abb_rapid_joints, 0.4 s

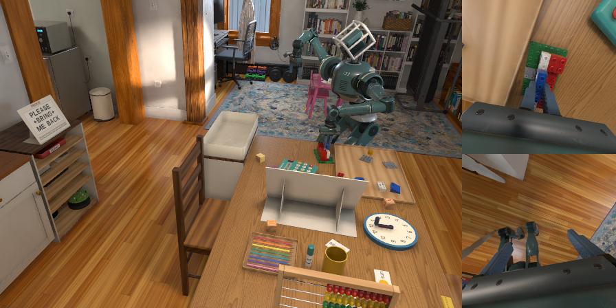R joints -7 129 31 122 -47 84 -136, 321 -266 1054, 0 0 -100, 0 -100 0, 110. L joints 92 70 -100 93 -90 82 91, 456 417 827, -1 0 -100, 93 -37 -1, 14. Torso joints 303. Base. Camera 1613 1900 1768, -30 -82 -49, -94 34 1
T_ROB_R: MoveAbsJ [-7.5,129.3,30.8,122.3,-46.8,84.4,-136.3], vmax, fine, tool0;
T_ROB_R: g_MoveTo 110.0;
T_ROB_L: MoveAbsJ [92.1,69.8,-100.2,92.8,-89.8,82.0,91.3], vmax, fine, tool0;
T_ROB_L: g_MoveTo 14.5;
Set_torso [302.7];
Set_base [0.0,0.0,0.0];

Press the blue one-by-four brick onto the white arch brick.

T_ROB_L: MoveAbsJ [92.4,69.8,-100.0,93.0,-89.8,82.6,91.4], vmax, fine, tool0;
T_ROB_L: g_MoveTo 0.5;
Set_base [0.1,0.1,0.0];
